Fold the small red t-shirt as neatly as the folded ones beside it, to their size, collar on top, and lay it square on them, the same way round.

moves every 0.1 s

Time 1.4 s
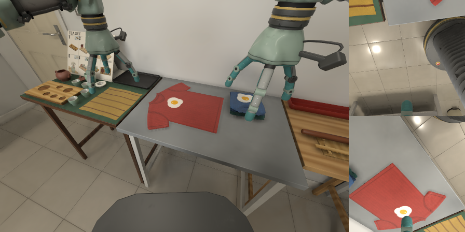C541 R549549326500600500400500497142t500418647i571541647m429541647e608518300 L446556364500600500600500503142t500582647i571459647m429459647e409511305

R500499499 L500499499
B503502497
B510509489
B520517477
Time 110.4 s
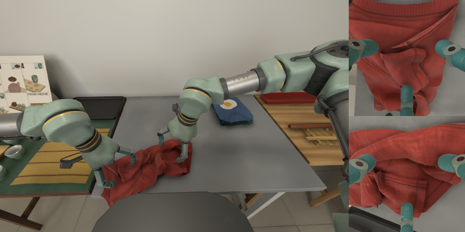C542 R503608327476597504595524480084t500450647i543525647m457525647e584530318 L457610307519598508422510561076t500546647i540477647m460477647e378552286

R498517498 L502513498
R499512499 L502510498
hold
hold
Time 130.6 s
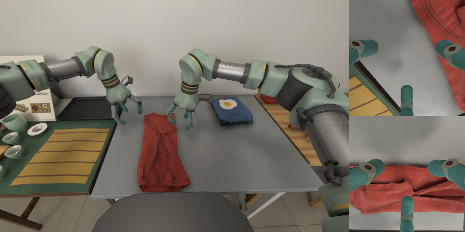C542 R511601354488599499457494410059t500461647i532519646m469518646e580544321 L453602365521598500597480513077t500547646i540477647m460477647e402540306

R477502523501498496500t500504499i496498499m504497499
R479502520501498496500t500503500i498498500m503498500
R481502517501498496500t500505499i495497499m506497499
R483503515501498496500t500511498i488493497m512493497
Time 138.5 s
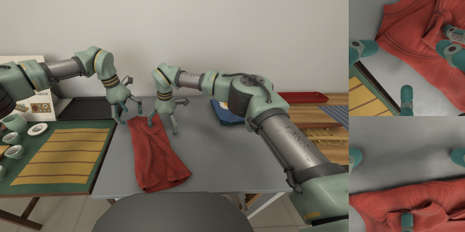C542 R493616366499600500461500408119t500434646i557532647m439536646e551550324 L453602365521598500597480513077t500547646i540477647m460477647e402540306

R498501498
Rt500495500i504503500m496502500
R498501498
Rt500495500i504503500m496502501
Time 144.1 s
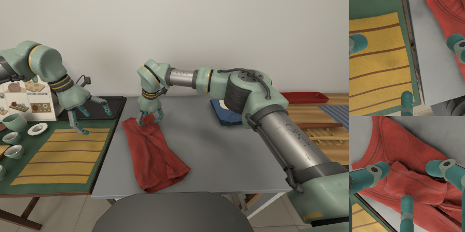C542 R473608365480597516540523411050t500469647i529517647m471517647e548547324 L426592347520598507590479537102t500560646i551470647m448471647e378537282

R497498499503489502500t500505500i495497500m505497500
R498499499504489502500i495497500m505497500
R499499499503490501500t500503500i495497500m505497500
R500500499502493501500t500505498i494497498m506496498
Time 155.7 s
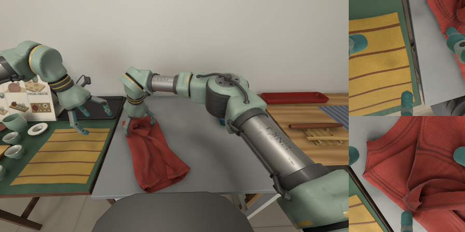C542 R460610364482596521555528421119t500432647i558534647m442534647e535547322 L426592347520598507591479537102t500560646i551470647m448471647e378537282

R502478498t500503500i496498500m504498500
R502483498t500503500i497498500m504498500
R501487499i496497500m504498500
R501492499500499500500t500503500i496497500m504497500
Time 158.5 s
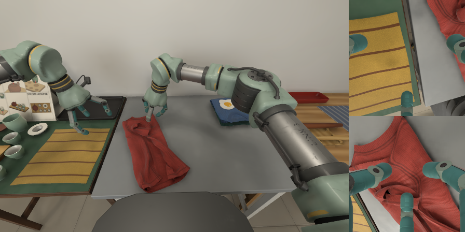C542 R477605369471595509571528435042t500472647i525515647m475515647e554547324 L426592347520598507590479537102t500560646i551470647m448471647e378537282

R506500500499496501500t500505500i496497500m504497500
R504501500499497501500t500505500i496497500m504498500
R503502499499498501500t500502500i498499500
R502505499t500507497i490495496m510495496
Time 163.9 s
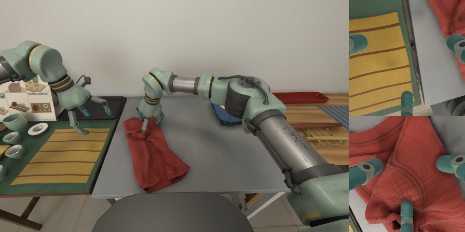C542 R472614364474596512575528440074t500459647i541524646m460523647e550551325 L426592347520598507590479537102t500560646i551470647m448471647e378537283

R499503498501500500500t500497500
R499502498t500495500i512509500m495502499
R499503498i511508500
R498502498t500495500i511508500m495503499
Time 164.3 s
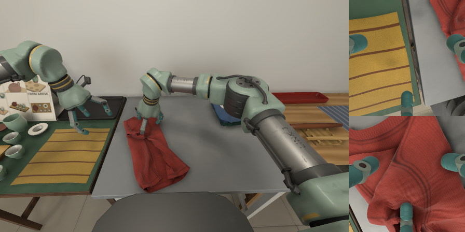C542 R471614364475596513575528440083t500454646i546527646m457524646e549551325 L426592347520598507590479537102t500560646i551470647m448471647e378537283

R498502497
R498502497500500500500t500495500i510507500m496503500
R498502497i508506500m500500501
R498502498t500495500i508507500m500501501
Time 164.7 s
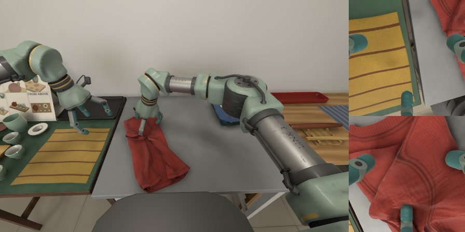C542 R469614363475596513575528441093t500449646i551529646m453527646e548550324 L426592347520598507591479537102t500560646i551470647m448471647e378537283

R498502498i506506500
R498502498t500495500i506506499m498502500
R498502498500501501500m498501500
R498502498t500495500i506505499m496502500
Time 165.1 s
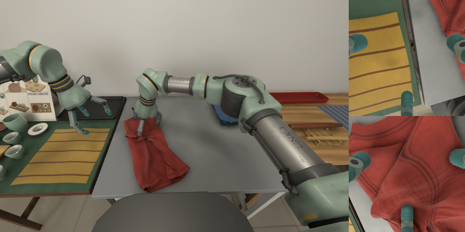C542 R468614363476596514575528440100t500444647i555532646m453528647e546550324 L426592347520598507591479537102t500560646i551470647m448471647e378537283

R499502498i504504500m496502500
R498502497500500500500t500495500i505505500m494503500
R498501497t500497500i503504500m494503499
R498501497t500495500i505504500m492504499
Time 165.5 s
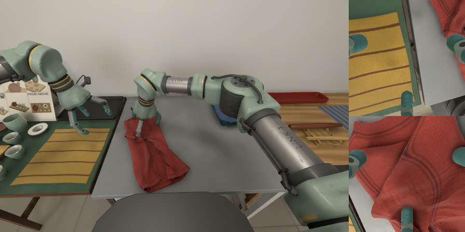C542 R467614362476596514576527440109t500439647i558533646m448530647e545550324 L426592347520598507590479537102t500560646i551470647m448471647e378537283

R498502497500500501500t500497500i503504500m493503499
R498502497i502503500m493503499
Ri500502501m495502500
Ri499501501
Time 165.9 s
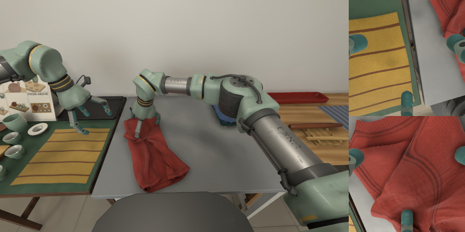C542 R466614362476596515576528441116t500437647i559535646m444533646e545550324 L426592347520598507591479537102t500560646i551470647m448471647e378537283

Ri498500501
Ri497500501
Ri496499501m497500500
hold
Ri495498501
R500502498t500497500i498500500m495501499
R499501498
R498501497t500495500i501502500m493503499
R497501497
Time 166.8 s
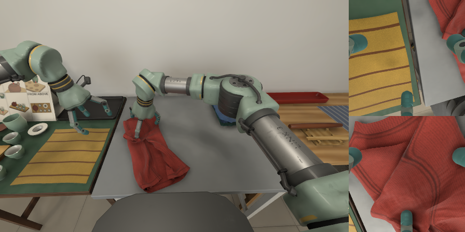C542 R466614362476596515576528441117t500434647i557534646m442533646e544550324 L426592347520598507590479537102t500560646i551470647m448471647e378537282

R497501496500500501500t500496500i504503501m492504499
R496502496t500497500i504503501m492504499
R497501497t500497500i504503501
R497501497t500496500i505504500m494503499
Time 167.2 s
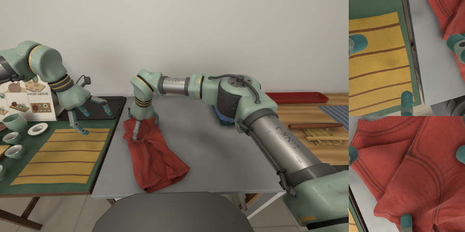C542 R465614361476596515576528441129t500429647i562536647m435537646e543550324 L426592347520598507590479537102t500560646i551470647m448471647e378537283

R498501498t500496500i505504500m495503500
R498502498t500496500i506504499m495504499
R498502498i506504499m497502500
Rm499501500
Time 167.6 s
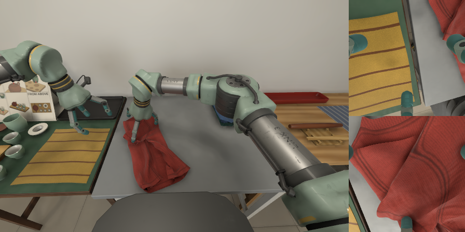C542 R464614361477596515576528441140t500424647i566538647m430540645e542550324 L426592347520598507590479537102t500560646i551470647m448471647e378537283

Rm501500500
Rm502499501
Ri501501499m503499501
Ri500501499m503499501
Ri499501500m503498501
R502500499m502499500
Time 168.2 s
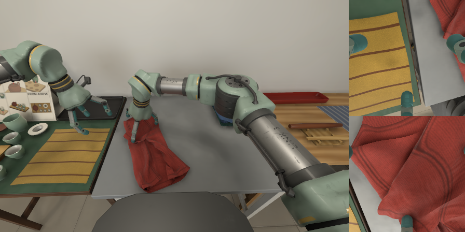C542 R463614361476596515576528441140t500424647i569539646m432539646e542550323 L426592347520598507591479537102t500560646i551470647m448471647e378537283

R502493499t500503501i493497502m506496502
R502487499t500500501i498500500m501499500
R501481499t500504501i492496502m507496502
R501478499t500499500i501500500m499501500
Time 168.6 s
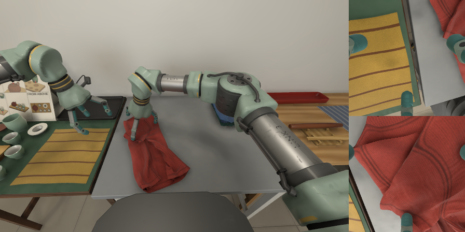C542 R464611360476596515575528441131t500426648i564537647m437537647e542548323 L426592347520598507591479537102t500560646i551470647m448471647e378537282

R501479499t500503501i494496502m506497502
R501482499500500500500t500498499i502501499m498501499
R503487499499499499500t500503500i495497501m505497501
R505490499497499498500t500500499i502501499m498501499
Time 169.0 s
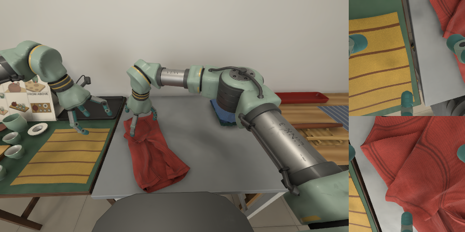C542 R464606360476596514576527441128t500427647i562535648m438536648e542545323 L426592347520598507590479537102t500560646i551470647m448471647e378537282

R510491499496498497500t500503500i496498500m503498500
R514492499495498497500t500499499i502502499m497502499
R520492499494498497500i501501499m499501499
R525493499494498497500t500500499i501501499m499501499
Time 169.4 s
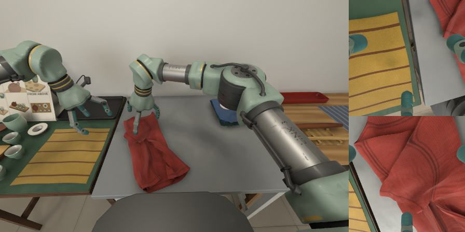C542 R468604360479597509578522441129t500427647i562536647m437536647e543543323 L426592347520598507590479537102t500560646i551470647m448471647e378537282

R531494499494498497500t500500499i501500499m500500499
R535495499495498497500t500501500i500499500
R539495499495498497500i501500500
R543495499495499497500i499500500
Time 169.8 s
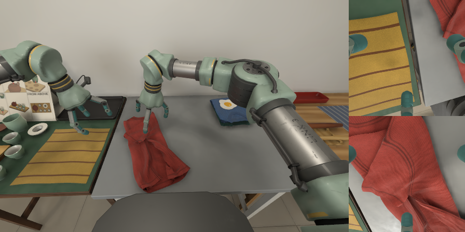C542 R478602360482598503580516442128t500428646i563536647m438536646e549541323 L426592347520598507591479537102t500560646i551470647m448471647e378537282

R546496499494498497500i499500500
R550497498494498497500t500501500m502499500
R553497498494498497500m501499500
R551498498495498497500
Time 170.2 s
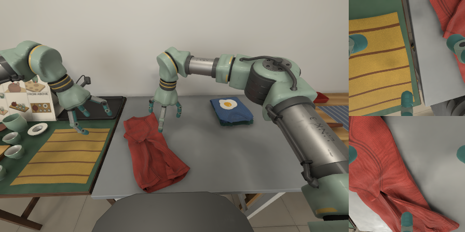C542 R493602360485599496581510442126t500429646i562536647m439535646e560539324 L426592347520598507590479537102t500560646i551470647m448471647e378537282

R538498499
R522498498
R509498498499500499500
hold
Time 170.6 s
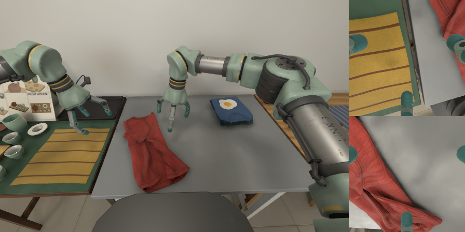C542 R500602360487599494582507443126t500429646i562536647m439535646e566538323 L425592347520598507591479537102t500560646i551470647m448471647e377537282

R501499499
hold
Rt500499500i501500500m499501500 L504499499500498500500t500502500i502499500m498498500
R497499500501500499500 L511501498500492502500
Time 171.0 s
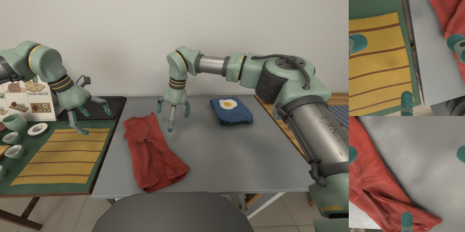C542 R500602360487599494582507443127t500429646i562536647m438536646e566538323 L426592347520598508590479538104t500561646i552470647m448470647e377537282

R492499500501501498500t500498500i501501500 L518503498499485503500t500504500i504498500m496498500
R489500500502501497500m499500500 L524505497498480505500
R487501500502501497500t500498500i501501500m499501500 L526507497497478505500t500504500i504498500m497498500
R488501500502501496500 L526508497496477506500t500504500i503498500m497498500
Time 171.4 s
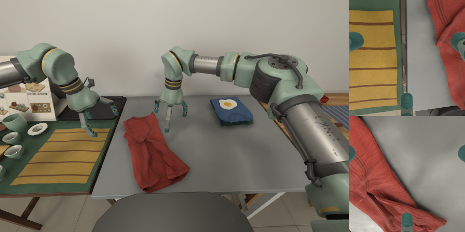C542 R497602361490599496581506442130t500427646i563537647m437536646e562538323 L432594347513599509582484555112t500565647i556468647m444468647e380536285

R488502500502501496500t500499500i501501500m498501500 L525508497496477505500i503498500m497498500
R489502500502501496500 L524508498497476506500t500504500i503498500m496498500
R490503500502501496500t500499500i502501500 L522508498497477505500i503498500
R491503500502501497500i501500500 L521509498497476506500t500504500i504498500m496498500
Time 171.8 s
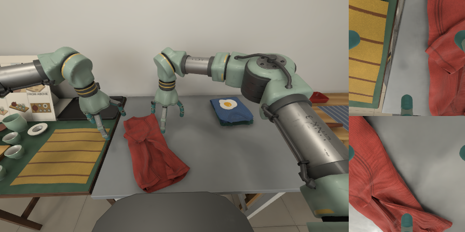C542 R493603361494600497581503441133t500426646i565538647m435537646e556538323 L439597346506600507566491574121t500569647i559466647m441466647e385536291

R492504500502501497500t500498500i501500500m499501500 L519509498497477505500t500503500
R493504500502501497500i501500500 L518510498497476505500t500504500i504498500m496498500
R493505500502501496500i501501500m499501500 L516510498497477505500t500503500i503498500
R493505499502501496500t500499500 L514510498497476506500t500504500i504498500m496498500
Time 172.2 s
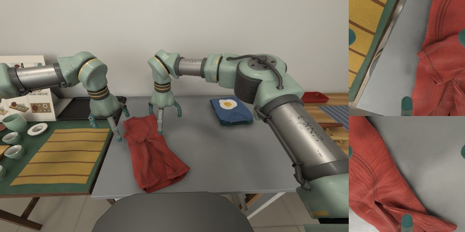C542 R491605361498600499580501440137t500424646i566538646m434538646e552538323 L444601346499600504546497589130t500573647i564463647m436463647e391537297

R495505500502501496500t500499500i501501500m499500500 L512510498496477506500t500503500i503498500m497498500
R496506499503501496500 L510510499496477506500t500504500i504498500m496498500
R498506499t500499500i501500500m499500500 L508511499497477505500t500504500i503498500m497498500
R498506499502501497500i501500500 L506511499497479505500i503498500
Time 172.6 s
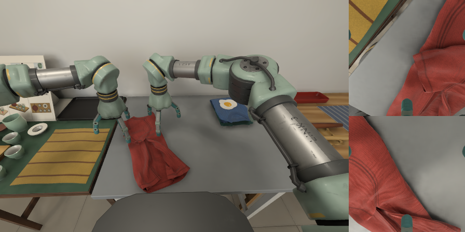C542 R489607362502600502580499440139t500422646i567539646m433539646e548538323 L446605346492600499523503597141t500579646i568461647m432461647e396537301

R499506498 L504511499498483504500i501499500m499499500
R500507498501500498500 L503511499499489503500
R501508499 L502512499
R501510499 L501513499
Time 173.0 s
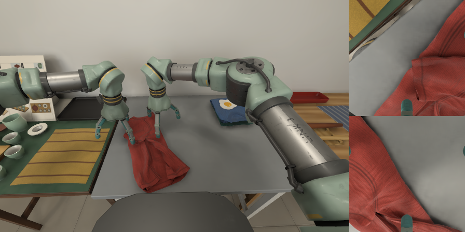C542 R489610362504600503580498439140t500422646i568539646m433539646e546539323 L447608346490599496510505599142t500580646i569460647m431460647e399540304

R501511499 L501513499500499500500
R501512499 L501514499
R501511499 L501513499
R501508498
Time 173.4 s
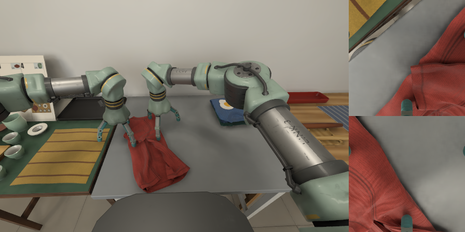C542 R489614362504600503580498439140t500422646i568539646m433539646e546542323 L447613346490599496510505599142t500580646i569460647m431460647e399542304

L501504499
hold
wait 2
L500499499
L500502499
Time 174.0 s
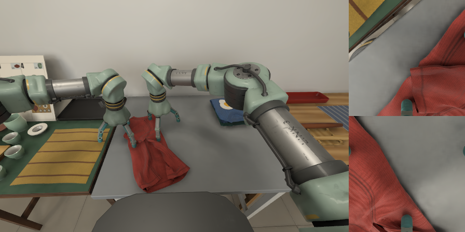C542 R489614362504600503580498439140t500422646i568539646m433539646e546543323 L447614346490599496510505599142t500580646i569460647m431460647e399543304

L500506499
L501507499
L501506499
L501504499
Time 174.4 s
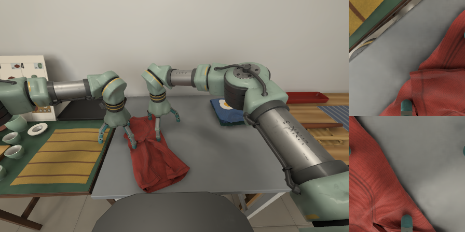C542 R489614362504600503580498439140t500422646i568539646m433539646e546543323 L447616346490599496510505599142t500579646i569460647m431459647e399545304

L501504499
L501503499m500501500
L501502499
hold
hold
L501502498m500502501
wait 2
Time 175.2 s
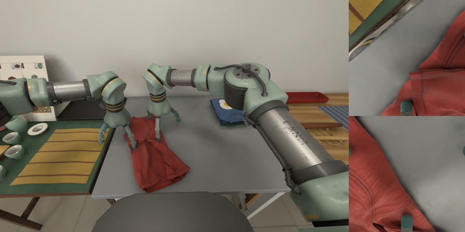C542 R489614362504600503580498439140t500422646i568539646m433539646e546543323 L447616346491600496510505599142t500580646i569460647m431459647e399545304

R501499499 Lm500503501
R501502499 Lt500500501
R501504499
Lm501503501
R501503500 Lm501503500
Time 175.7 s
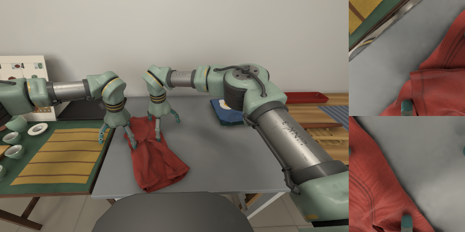C542 R489616362504600503580498439140t500422646i568539646m433539646e546543324 L447616346491600496510505599142t500580647i569460647m430460647e398545305

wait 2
Lt500499500
hold
R501500499m500500501 Lm502503502
Rt500500501 Lt500499500
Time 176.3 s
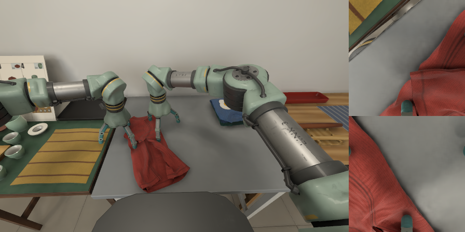C542 R489616362504600503580499440140t500422646i568539646m432539646e546544324 L447616346491600496510504599142t500580647i569460647m430460646e398545305

Rm500500501
hold
Lt500499500
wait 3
R502500499t500500499
R503500499m500500499
R505500500 Lt500498501m503503502
R506500501
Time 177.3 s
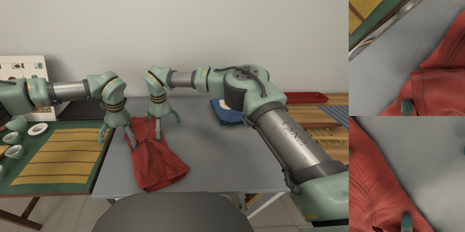C542 R489616362504600503580499440140t500422646i568539646m432539646e546544324 L447616346491600496510505599142t500580646i569460647m430460647e398545305

R508500501
R508500502 Lm503504501
R508500502
R507500502t500501501m501500501
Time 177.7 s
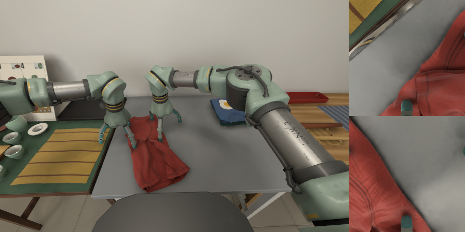C542 R491616363504600503580499440141t500421646i568539646m432539646e548544324 L447616346491600496510505599142t500580647i569460647m431460647e398545305

R507500501m502500501
R507500501t500502501
R507500501
R508500502m503500501
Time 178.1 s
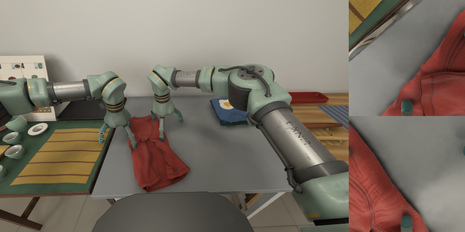C542 R493616364504600503580499439141t500422647i568539646m431539646e549544324 L447616346491600496510505599142t500580647i569460647m431460646e398545305

R508500502
R508500502
R507500502m504500501
R507500501
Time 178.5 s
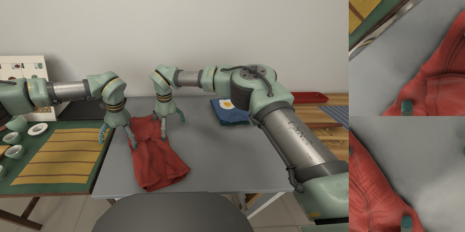C542 R495616364504600503579498439141t500422647i568539646m431539646e550544324 L447616346491600496510505599142t500580647i569460647m431460646e398545305

R507500501
R507500501m504499501
R507500502 Lm504503502
R506500501
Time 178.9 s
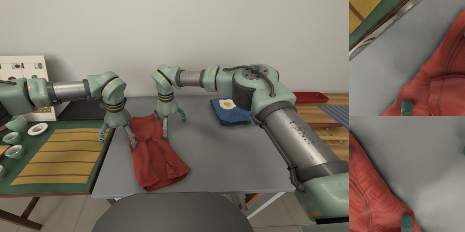C542 R496616365504600502580498439140t500422647i568539646m432539646e552544324 L447616346491600496510505599142t500580647i569460647m431460646e398545305

hold
R503500500
Rm504500501
hold
Rm503500501 Lt500498500
Rm503500502 Lm504502502
Rt500502500i499499500
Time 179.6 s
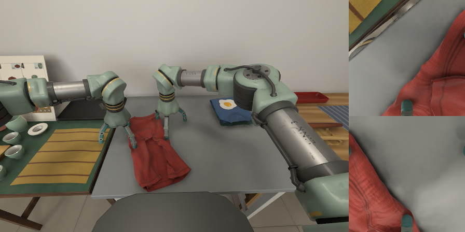C542 R497616365504600502580498440140t500422647i568539646m433539647e552544324 L447616346491600496510505599142t500579646i569460647m431460647e398545305

R502494500t500501500m503499501
R502487500t500504501i494497502m506497501
R501480499t500509503i488493504m513493503
R501477499t500515503i481489504m518489503 Lt500499501
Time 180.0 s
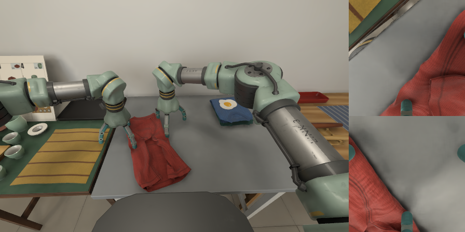C542 R497613365504600503580498439124t500428648i560535649m440535649e552542324 L447616346491600496510505599142t500579646i569460647m431460647e398545304

R500478498t500519502i475486502m524486502
R500482498501501500500i482490501m518490501 Lm503503502
R500487495501504501500t500491497i512507496m488507496
R499491490502507502500t500488497i517510496m483510496
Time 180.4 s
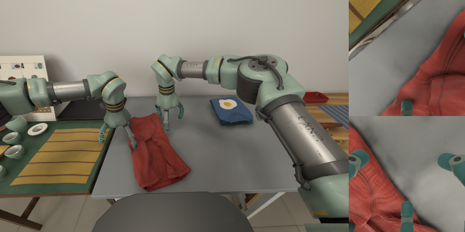C542 R497608365504600503578499438101t500437649i548528650m452528650e553538323 L447616346491600496510505599142t500579647i569460647m431460647e398545304

R498493481503510503500 Lm503503501
R496494472504511504500t500500499i505503498m495503498
R495495463504511504500
R493495456504511504500t500504500i497498500m503498500
